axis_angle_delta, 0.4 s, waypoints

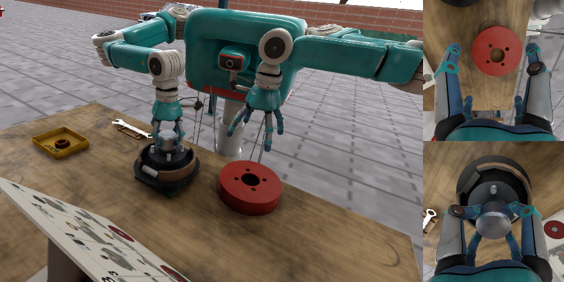R 425 -59 146, 0 0 -100, 100 -9 0, 47, tips 0 -30 122, 30 0 122, 0 30 122, -30 0 122. L 360 181 219, -1 0 -100, -78 -63 0, 126, tips 0 73 123, 73 0 123, 0 -73 123, -73 0 123. Base. Camera 872 271 488, -78 -33 -53, -44 89 9

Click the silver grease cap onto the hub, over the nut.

right position: 0.1 -0.1 0.3; rotation: -0.78 -0.26 -0.58 0.1; gripper: 3.3; thumb: 0.0 2.5 -1.2; index: -3.5 0.0 -1.9; middle: -0.1 -3.6 -1.9; ring: 3.5 0.0 -1.9
left position: 0.1 0.0 0.0; rotation: -0.14 -0.67 0.73 0.5; gripper: 12.6; thumb: 0.0 -0.1 0.0; index: 0.0 0.0 0.0; middle: 0.0 0.0 0.0; ring: 0.0 0.0 0.0
base: -0.1 0.0 0.0
